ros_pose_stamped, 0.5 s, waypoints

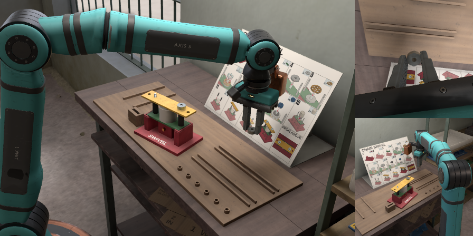R 594 -402 138, 1 -1 -100, -19 98 -1, 25. Camera -212 -989 757, 57 63 -52, 74 -67 0
pose: {position: {x: 0.5945, y: -0.4023, z: 0.1381}, orientation: {x: -0.093, y: 0.996, z: -0.004, w: 0.004}}
gripper: {position: 0.0246}

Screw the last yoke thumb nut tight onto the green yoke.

pose: {position: {x: 0.5648, y: -0.2951, z: 0.1661}, orientation: {x: -0.503, y: 0.864, z: -0.002, w: 0.002}}
gripper: {position: 0.0147}
